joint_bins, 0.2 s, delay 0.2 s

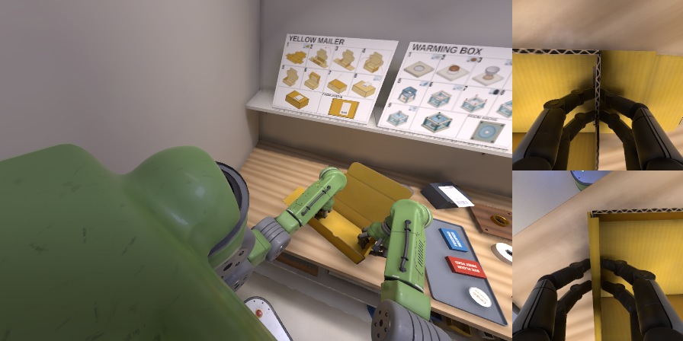R joints -22 24 43 30 41 -119 -33, 589 8 43, 0 0 -100, -10 99 0, 10, tips 19 -14 145, 18 12 145, -18 12 144, -18 -14 146. L joints 4 1 49 55 43 -124 -46, 561 236 21, 9 2 -100, -10 100 1, 0, tips 19 4 145, 18 -8 145, -18 -6 145, -18 6 145. Torso joints 754. Base. Head 54 46. Camera 81 66 742, 40 56 -72, 81 -58 0

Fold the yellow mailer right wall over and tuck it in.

128 128 126 128 127 130 127 16 128 128 129 128 126 129 128 127 129 128 130 128 128 128 128 128 128 128 128 0 128 128 128 128 128 128 128 128 128 128 128 128 128 128 128 128 128 128
